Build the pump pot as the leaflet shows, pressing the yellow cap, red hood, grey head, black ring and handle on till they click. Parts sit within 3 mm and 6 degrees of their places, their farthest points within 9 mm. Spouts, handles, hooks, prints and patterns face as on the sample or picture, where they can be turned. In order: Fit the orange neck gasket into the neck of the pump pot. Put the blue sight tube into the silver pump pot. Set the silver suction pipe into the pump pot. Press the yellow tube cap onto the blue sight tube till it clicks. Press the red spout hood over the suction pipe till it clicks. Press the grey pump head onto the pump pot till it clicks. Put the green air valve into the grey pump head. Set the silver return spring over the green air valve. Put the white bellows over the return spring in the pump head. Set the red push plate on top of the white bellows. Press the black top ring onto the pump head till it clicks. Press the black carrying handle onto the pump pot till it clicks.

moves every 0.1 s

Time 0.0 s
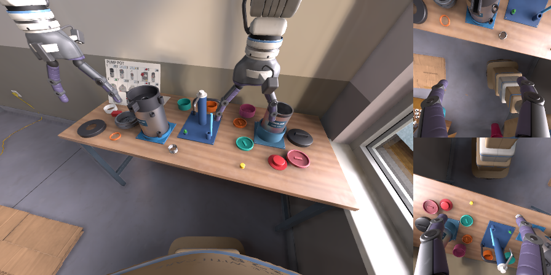C547 R522557323500600500400500500126t500426646i500574647e559484279 L417549334500600500600500500126t500575646i500426647e413484278

R501499498 L501499498t500499500i500501500
R507500495 L503506495500501500500t500488500i500512500
R517502491 L506516490500502500500i500512500e483503497
R530504486 L510528484500504500500t500489500i500511500e473504494
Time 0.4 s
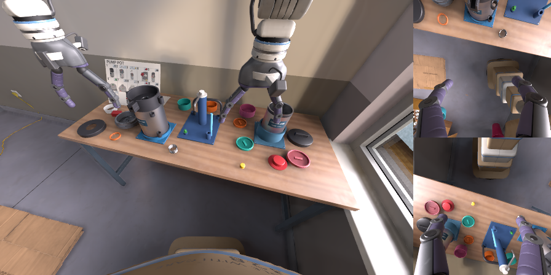C547 R525558322500600500400500500126t500426646i500574647e563484279 L418552332500600500600500498113t500565646i500436647e409484277

R541506481 L514537480500507500500t500493500i500511500e469509496
R549507478 L517544477501509500500t500494500i500511500e469515501
R552508476 L517548475501511500500t500495500i500511500e473519505
R553507475 L517550475500513499500t500494500i500511500e479521508
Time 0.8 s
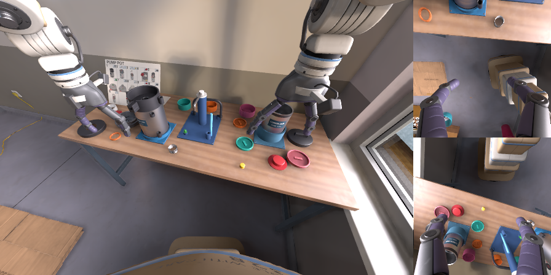C547 R546561313499600500400499500126t500426646i500574647e585483276 L424573323499600500599501484090t500556646i500449647e396490276

R552507476 L517549475500515499500t500493500i500504500e484526513
R549507477 L516551475500516499500t500492500i500504500e488529517
R544507479 L515550476500516499500t500492500i500504500e494527518
R535505483 L516551475500517499500t500501500i500505500
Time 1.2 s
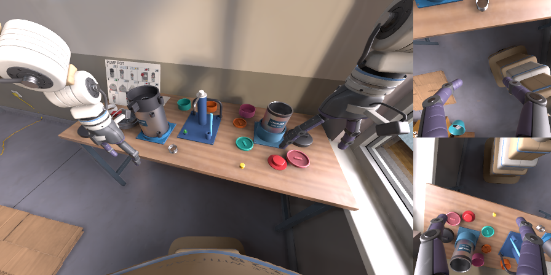C547 R565565304499600500400499500126t500426646i500574647e604487267 L431595313500600500593500462075t500547647i500455647e391500282

R526503488 L516551475500517500500t500490499i500522497
R514501493 L514552478500517500500t500498500i500501500
R506500496 L512554480500518499500t500498500e509540523
L509550483500516499500t500501500e505547520
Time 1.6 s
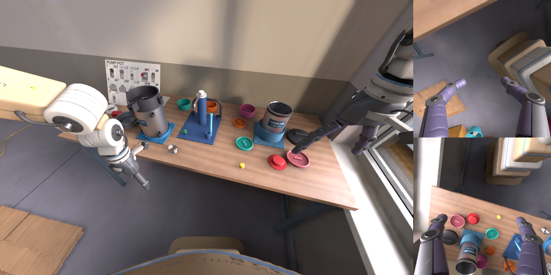C547 R570566302500600500400500500126t500426646i500574647e609488264 L437617305500600500580500441068t500544646i500460647e394513291

L508546485500514499500
L506537488501510500500
L504526491501507500500
L502514494e500517503
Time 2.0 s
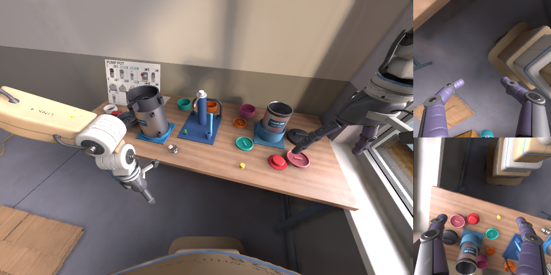C547 R570566302500600500400500500126t500426646i500574647e609488264 L439631300500600500572500430069t500543646i500457647e397527297

L500505497
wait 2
L500498499
hold
L500498499
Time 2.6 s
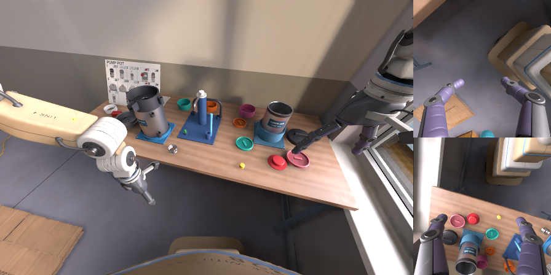C547 R570566302500600500400500500126t500426646i500574647e609488264 L439632300500600500572500430069t500543646i500457647e397529297

R499497498 L500497498
hold
hold
hold
hold
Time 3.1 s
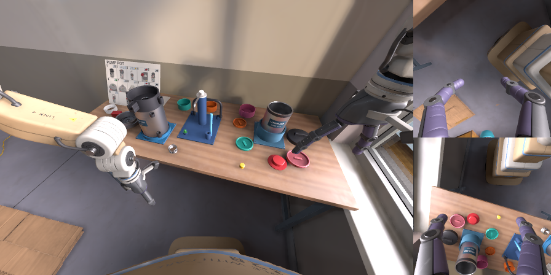C547 R570565302500600500400500500126t500426646i500574647e609488264 L439631300500600500572500430069t500543646i500457647e397529297

B503503500
B508507500
B513511500
B518516500
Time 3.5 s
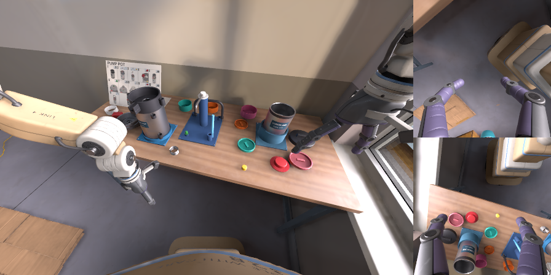C547 R570565303500600500400500500126t500426646i500574647e609488263 L439631300500600500572500430069t500543646i500457647e397529296

B524521500
B529525500
B533528500
B536531500
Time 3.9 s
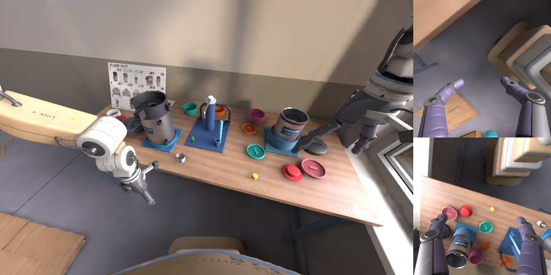C547 R570565302500600500400500500126t500426646i500574647e610488262 L439631300500600500572500430069t500543646i500457647e398529295

B540534500
B543537500
B546539500
B547540500
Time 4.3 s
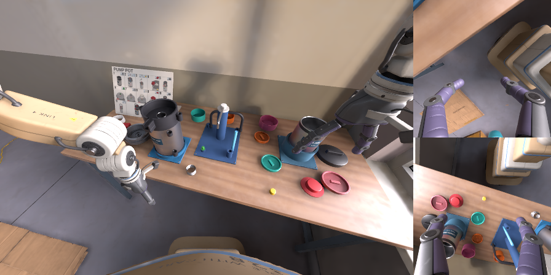C547 R570565302500600500400500500126t500426646i500574647e611488261 L439632300500600500572500430069t500543646i500457647e399529294

B549542500
B549543500
B548542500
B547541500
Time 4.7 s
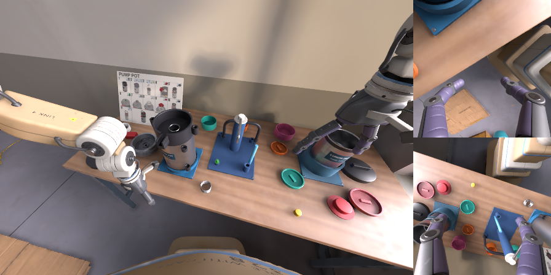C547 R570565302500600500400500500126t500426646i500574647e609488263 L439632300500600500572500430069t500543646i500457647e397529296

B548541500
B546539500
B543537500
B539534500
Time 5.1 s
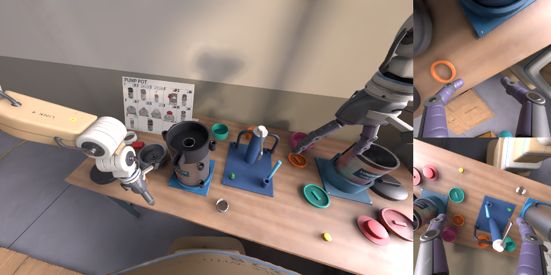C547 R570565302500600500400500500126t500426646i500574647e610488263 L439632300500600500572500430069t500543646i500457647e397529296

B536532500
B531527500
B528524500
B523520500
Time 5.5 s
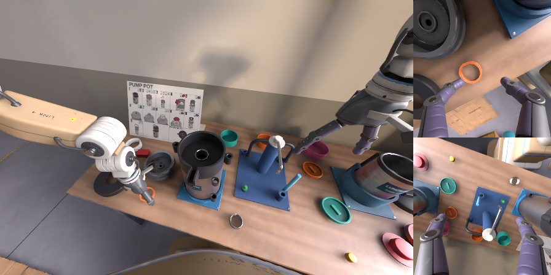C547 R570565302500600500400500500126t500426646i500574647e611488262 L439632300500600500572500430069t500543646i500457647e398529295

B518516500
B513511500
B507506500
hold
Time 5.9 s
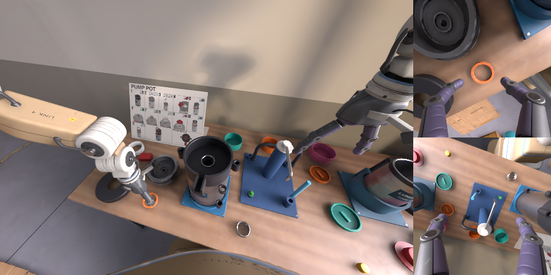C547 R570565302500600500400500500126t500426646i500574647e610488263 L439632300500600500572500430069t500543646i500457647e397529296

hold
hold
hold
hold
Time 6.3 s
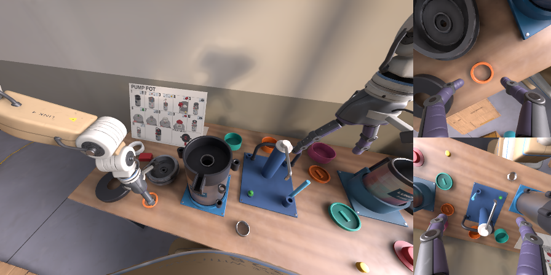C547 R570565302500600500400500500126t500426646i500574647e609488264 L439631300500600500572500430069t500543646i500457647e397529297

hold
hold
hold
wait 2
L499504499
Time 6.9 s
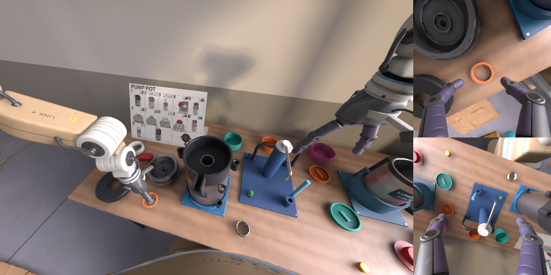C547 R570565302500600500400500500126t500426646i500574647e609488264 L439632300500600500572500430069t500543646i500457647e397529297

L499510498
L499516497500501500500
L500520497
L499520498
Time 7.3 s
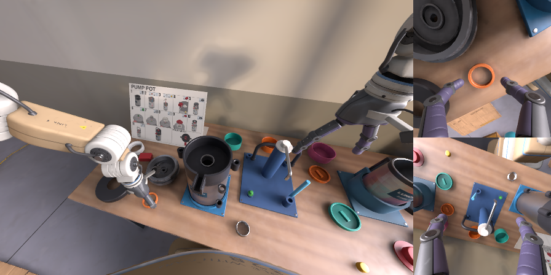C547 R570565302500600500400500500126t500426646i500574647e609488264 L439639299500600500571500430069t500543646i500457647e397534297

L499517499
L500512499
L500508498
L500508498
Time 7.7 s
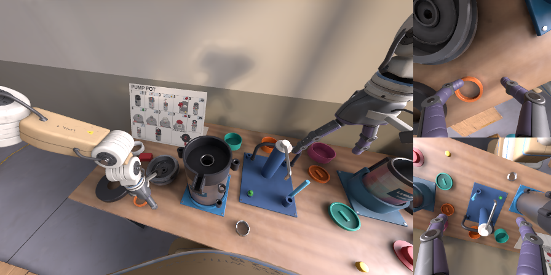C547 R570565302500600500400500500126t500426646i500574647e609488264 L439642300498600502571502430069t500543646i500457645e398538299

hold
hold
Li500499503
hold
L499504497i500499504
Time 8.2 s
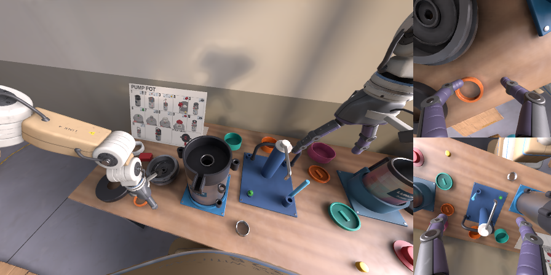C547 R570565303500600500400500500126t500426646i500574647e609488264 L439642300498600502571503430070t500543646i500457645e399538299

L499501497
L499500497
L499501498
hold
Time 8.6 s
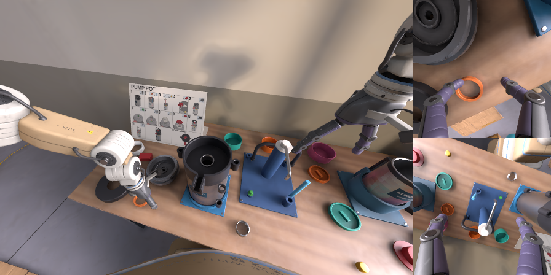C547 R570565302500600500400500500126t500426646i500574647e609488264 L439642300498600501571502430070t500543646i500457647e399537298

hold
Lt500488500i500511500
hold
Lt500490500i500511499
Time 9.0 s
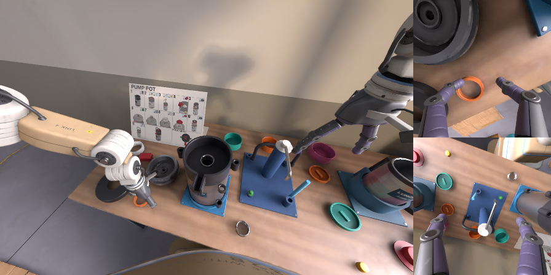C547 R570565302500600500400500500126t500426646i500574647e609488264 L439642300498600501571502430058t500533646i500458647e398537298

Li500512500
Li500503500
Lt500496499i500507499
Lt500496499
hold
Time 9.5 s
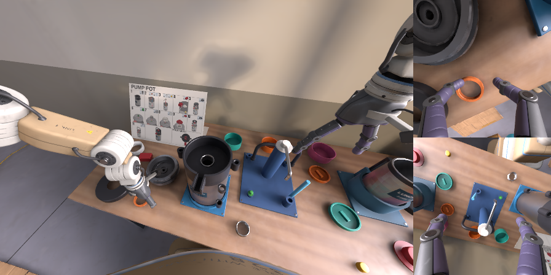C547 R570565302500600500400500500126t500426646i500574647e609488264 L439642300499600501571502429053t500528645i500458646e398537298

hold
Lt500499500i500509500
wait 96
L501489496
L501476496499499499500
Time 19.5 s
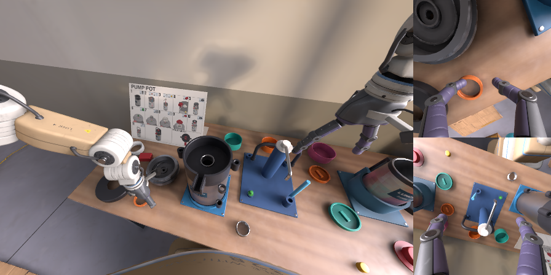C547 R570565302500600500400500500126t500426646i500574647e609488263 L439639299499600501571501430046t500527645i500464646e398536298

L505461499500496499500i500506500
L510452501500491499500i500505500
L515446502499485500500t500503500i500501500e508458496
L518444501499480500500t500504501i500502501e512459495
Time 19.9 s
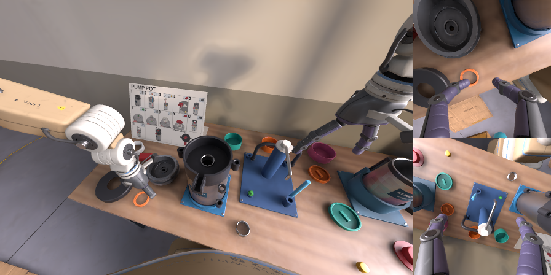C547 R570565302500600500400500500126t500426646i500574647e609488263 L444620300500600501581500442043t500528645i500469646e398523296

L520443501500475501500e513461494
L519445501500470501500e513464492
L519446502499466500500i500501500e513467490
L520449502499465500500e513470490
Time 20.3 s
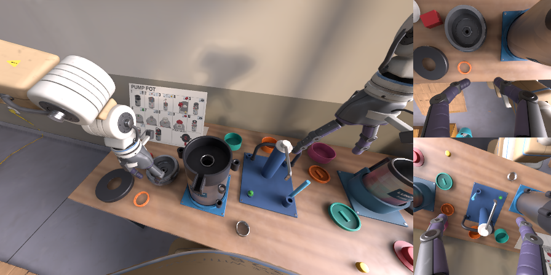C547 R570565302500600500400500500126t500426646i500574647e609488264 L452598301500600501598500481044t500530646i500470647e403507293

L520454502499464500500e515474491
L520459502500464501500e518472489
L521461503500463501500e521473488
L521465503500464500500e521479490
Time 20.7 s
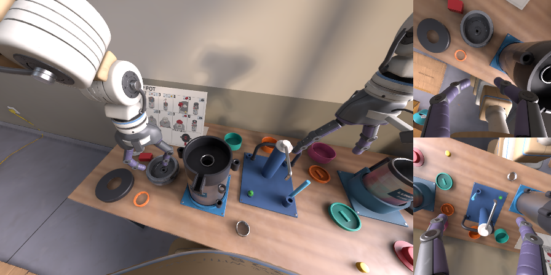C547 R570565302500600500400500500126t500426646i500574647e609488264 L460581303499600500595501532044t500530646i500470647e410495288

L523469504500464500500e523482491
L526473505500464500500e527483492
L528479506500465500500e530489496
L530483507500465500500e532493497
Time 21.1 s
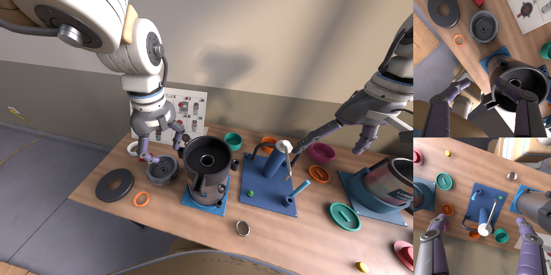C547 R570565302500600500400500500126t500426646i500574647e609488264 L471571305499600499567501575044t500530646i500470647e420489285

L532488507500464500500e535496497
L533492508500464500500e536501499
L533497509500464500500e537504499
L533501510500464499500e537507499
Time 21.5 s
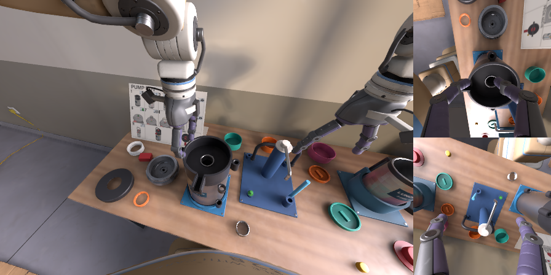C547 R570565302500600500400500500126t500426646i500574647e609488264 L485568309499600498521503598044t500530646i500470647e435488284

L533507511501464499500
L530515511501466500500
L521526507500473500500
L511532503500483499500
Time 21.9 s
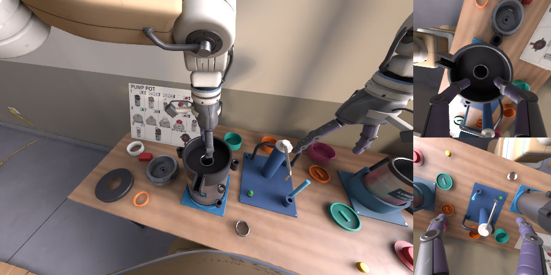C547 R570565302500600500400500500126t500426646i500574647e608488264 L496576313499600497478503598044t500530646i500470647e448495286

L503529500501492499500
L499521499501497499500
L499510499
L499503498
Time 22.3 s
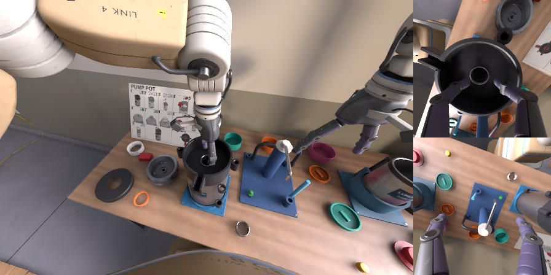C547 R570565302500600500400500500126t500426646i500574647e609488263 L497584314500600498473502596044t500530646i500470647e448501290

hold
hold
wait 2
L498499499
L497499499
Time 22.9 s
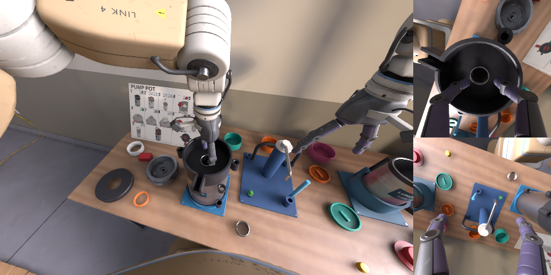C547 R570565302500600500400500500126t500426646i500574647e609488263 L497584314501600498474502596044t500530646i500470647e448501290

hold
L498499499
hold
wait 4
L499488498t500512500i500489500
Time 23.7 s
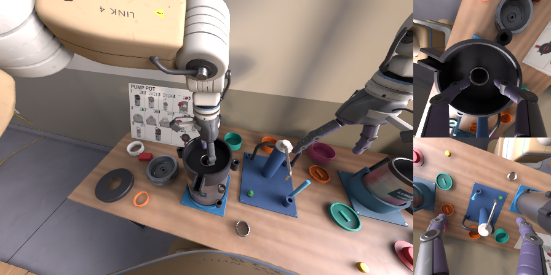C547 R570565302500600500400500500126t500426646i500574647e609488263 L497584314500600498474502596044t500530646i500470647e448501290

L497477498t500513500i500487500
L486469497e491478488
L473469496e478474488
L458477495500499500500
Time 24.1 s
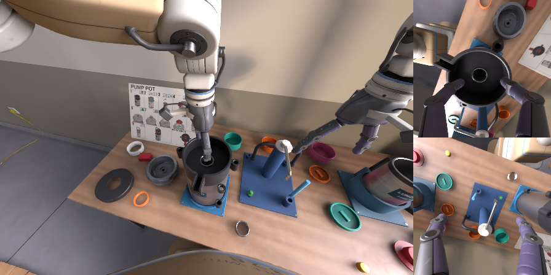C547 R570565302500600500400500500126t500426646i500574647e608488264 L491573313501600499473502596068t500543646i500458647e442493286

L448490495500498500500
L446506496
L448518498499497501500
L453528496500496501500
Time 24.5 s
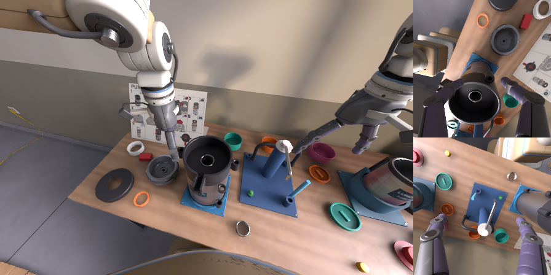C547 R570565302500600500400500500126t500426646i500574647e609488264 L471575312501600498471502596069t500543646i500457647e422492287

L457535493500496501500e462516507
L460539490500496501500
L463540488500496500500
L464541488500496500500
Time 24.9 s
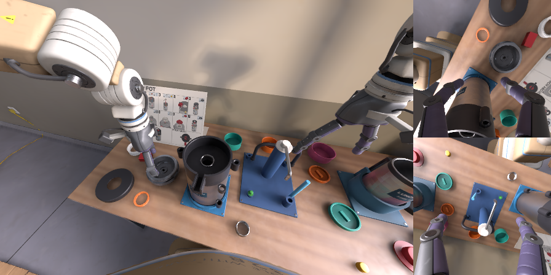C547 R570565302500600500400500500126t500426646i500574647e609488264 L454591309500600499465501594069t500543646i500457647e407500290

L464542487501495500500
L465542487501494501500
L467542488500494501500
L468545488500494500500
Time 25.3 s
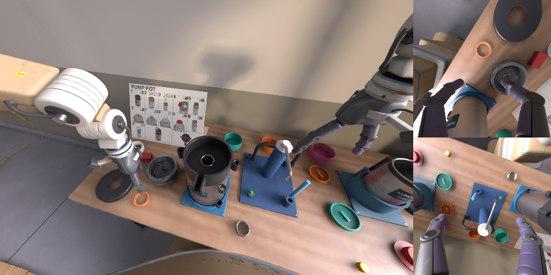C547 R570565302500600500400500500126t500426646i500574647e609488264 L440609304500600499458501591069t500543646i500457647e395512291

L471546489501494500500
L477544491501495500500
L484538494501496501500
L491529496e494527502
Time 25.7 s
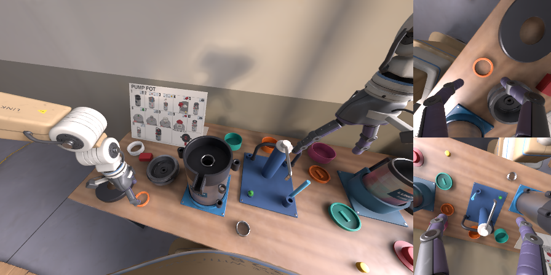C547 R570565302500600500400500500126t500426646i500574647e609488264 L430627301500600499451501587069t500543646i500457647e388526291

L497519498501498500500e497524501
L499510499
hold
hold
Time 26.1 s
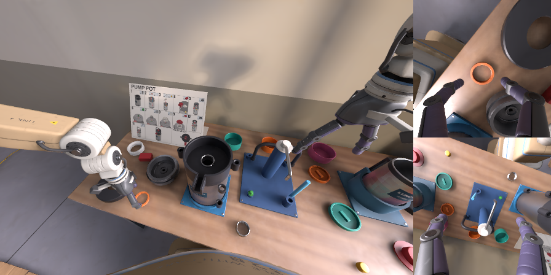C547 R570565302500600500400500500126t500426646i500574647e609488264 L429633300500600500450500586069t500543646i500457647e387532291

hold
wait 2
L502498499
hold
hold
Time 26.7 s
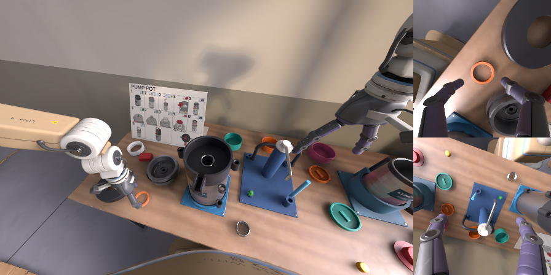C547 R570565302500600500400500500126t500426646i500574647e609488264 L430633300500600500450500586069t500543646i500457647e387532292

hold
L500499499
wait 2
L500506498
L499514498
L499520498
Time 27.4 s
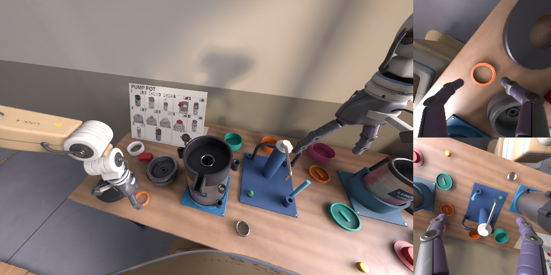C547 R570565302500600500400500500126t500426646i500574647e609488264 L430635300500600500450500586069t500543646i500457647e387534292

L499522499
L500518499
L500512499
hold
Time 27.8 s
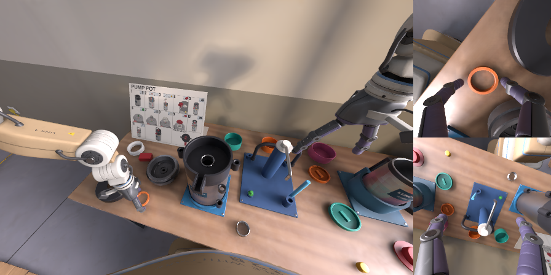C547 R570565302500600500400500500126t500426646i500574647e609488263 L430643300500600500450500586069t500543646i500457647e388540293

L500501499
hold
hold
L500499499
L500498499
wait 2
Lt500494500i500506500
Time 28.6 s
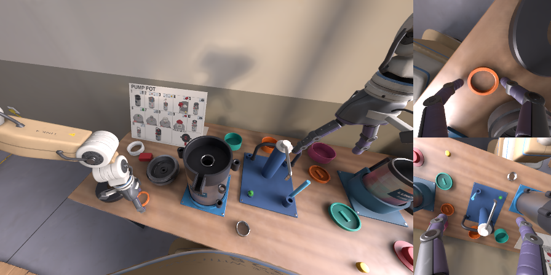C547 R570565302500600500400500500126t500426646i500574647e609488264 L430644300500600500450500586070t500543646i500457647e388540293

Lt500488500i500512500
Lt500488500i500512500
Lt500497499i500505499
Lt500498499i500506499
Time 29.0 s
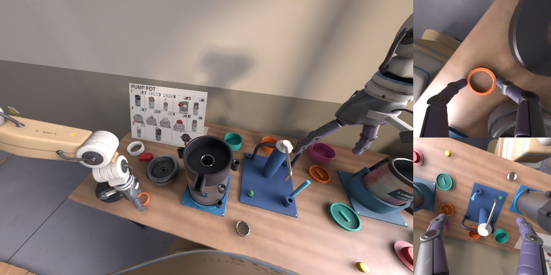C547 R570565302500600500400500500126t500426646i500574647e609488264 L430644300500600500450500586052t500534646i500465647e388540293

Lt500496499i500508499
Li500506499
Lt500495500
Lt500495500i500504500
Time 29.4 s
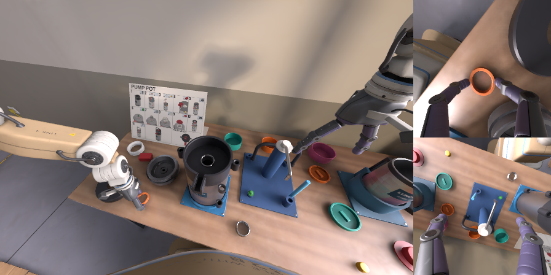C547 R570565302500600500400500500126t500426646i500574647e609488264 L430644300500600500450500586045t500531646i500470646e388540293

L500497499i500504500
L500487499t500496499i500505500
L501476499
L505463500500501500500t500498500
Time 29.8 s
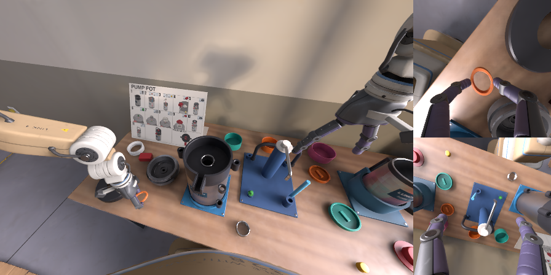C547 R570565302500600500400500500126t500426646i500574647e609488263 L430637300500600500450500587039t500528645i500472646e387537292

L511454501i500502500
L518449502
L523447502499502501500
L525448502499504501500
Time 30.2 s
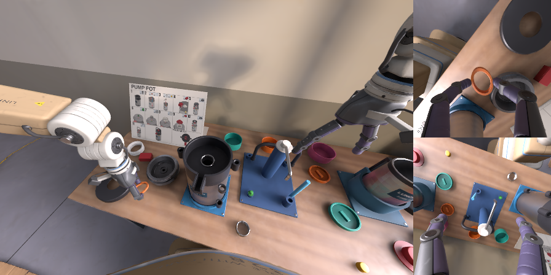C547 R570565302500600500400500500126t500426646i500574647e609488264 L438617301500600500452500588039t500528646i500472646e391524293

L527448502500505500500i500501500
L528449503500505500500e522464498
L528449503499506500500e526457493
L529450504499507500500e527459491
